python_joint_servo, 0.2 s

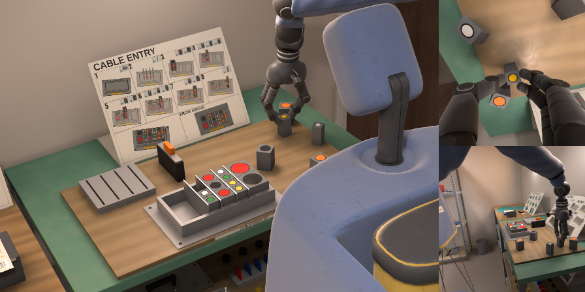R joints 118 36 -126 90 -67 21 64, 874 -288 958, 6 5 -100, 20 98 6, 23, tips 0 -23 176, 15 23 178, -15 22 177. Torso joints 617. Camera -682 598 1972, 78 -34 -53, -44 -90 -7
arm.servo_j([2.058, 0.626, -2.195, 1.574, -1.162, 0.363, 1.121])
arm.gripper.move(0.023)
arm.move_thumb(0.000, -0.023, 0.176)
arm.move_index(0.015, 0.023, 0.178)
arm.move_middle(-0.015, 0.022, 0.177)
torso.move(0.617)

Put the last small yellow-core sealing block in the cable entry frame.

arm.gripper.move(0.003)
arm.move_thumb(0.000, -0.010, 0.171)
arm.move_index(0.015, 0.013, 0.174)
arm.move_middle(-0.015, 0.015, 0.175)
